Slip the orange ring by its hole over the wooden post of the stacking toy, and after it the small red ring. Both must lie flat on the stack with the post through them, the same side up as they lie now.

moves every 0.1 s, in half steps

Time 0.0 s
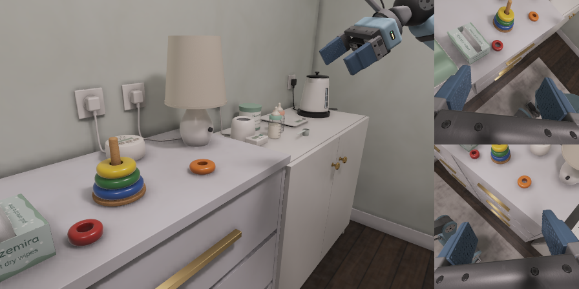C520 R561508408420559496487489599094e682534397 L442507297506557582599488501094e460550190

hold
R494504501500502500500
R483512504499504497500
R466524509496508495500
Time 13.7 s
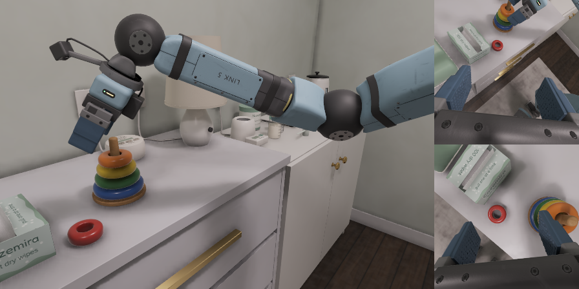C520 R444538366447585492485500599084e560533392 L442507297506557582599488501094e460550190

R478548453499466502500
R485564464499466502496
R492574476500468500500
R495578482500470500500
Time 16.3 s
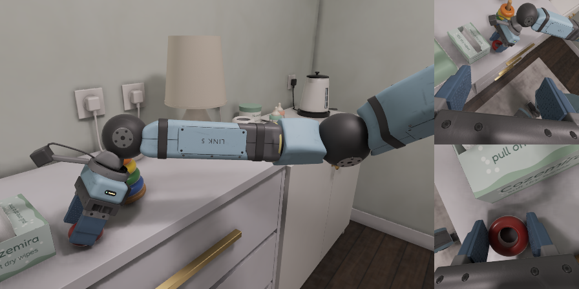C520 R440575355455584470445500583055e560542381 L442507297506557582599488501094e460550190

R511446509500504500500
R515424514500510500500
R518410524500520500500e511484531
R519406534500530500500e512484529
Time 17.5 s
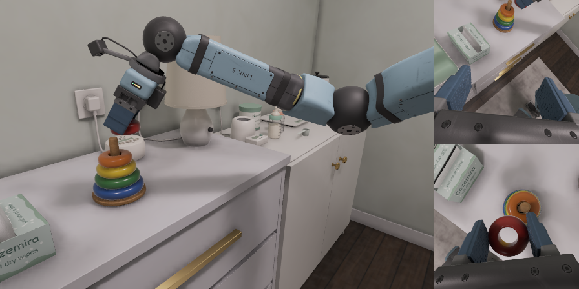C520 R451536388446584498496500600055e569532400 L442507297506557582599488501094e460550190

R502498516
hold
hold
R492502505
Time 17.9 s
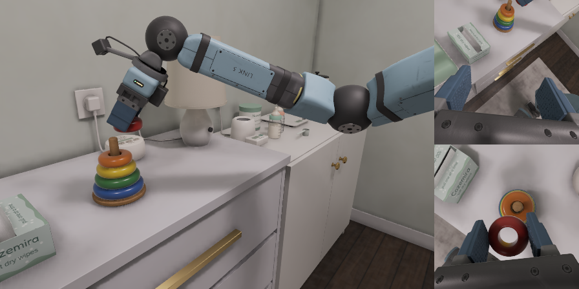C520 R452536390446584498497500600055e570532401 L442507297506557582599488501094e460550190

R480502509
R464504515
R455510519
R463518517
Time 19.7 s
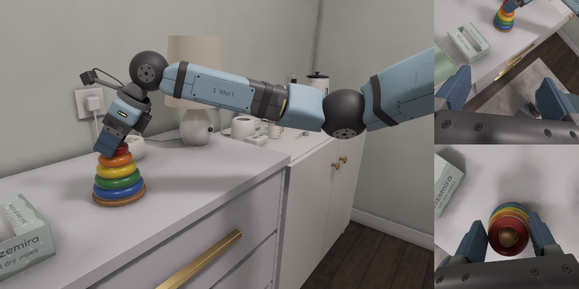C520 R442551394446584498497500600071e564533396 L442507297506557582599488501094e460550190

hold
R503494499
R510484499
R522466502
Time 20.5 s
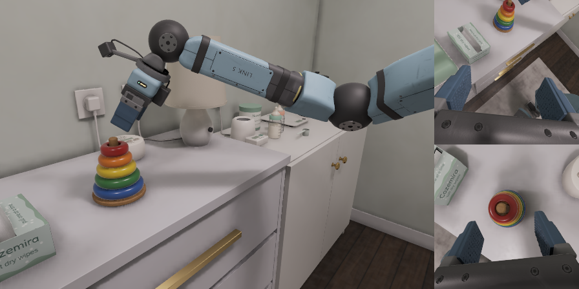C520 R454535397447585501501499600075e572530404 L442507297506557582599488501094e460550190

R566448542498512496500e542492531
R554462537499510497500
R537476524499506497500
R519488512
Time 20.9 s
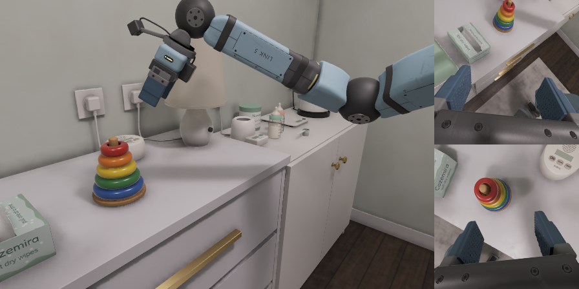C520 R466526405449586504508500600075e580529410 L442507297506557582599488501094e460550190

R506496506
hold
hold
hold
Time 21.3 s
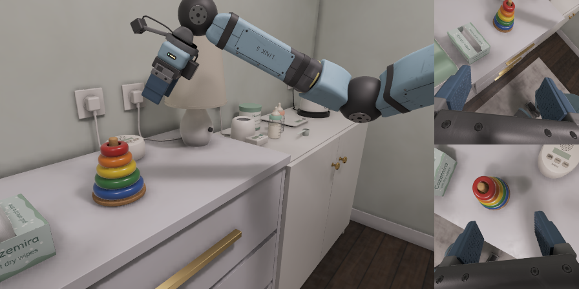C520 R467526406449586504508500600075e581528410 L442507297506557582599488501094e460550190

hold
R500500500
hold
hold
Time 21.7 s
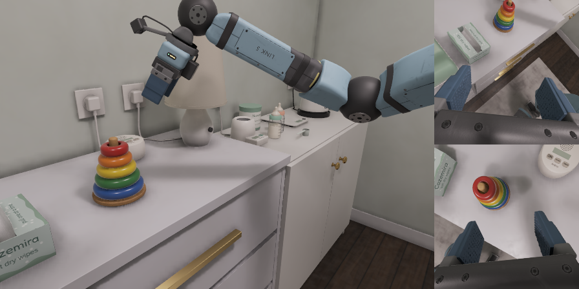C520 R466526406449586504508500600075e580528410 L442507297506557582599488501094e460550190

hold
hold
hold
hold
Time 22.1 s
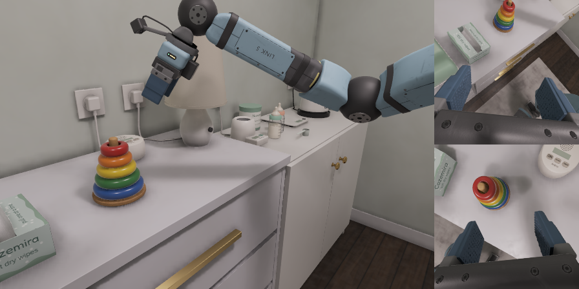C520 R466526406449586504508500600075e580528410 L442507297506557582599488501094e460550190

done
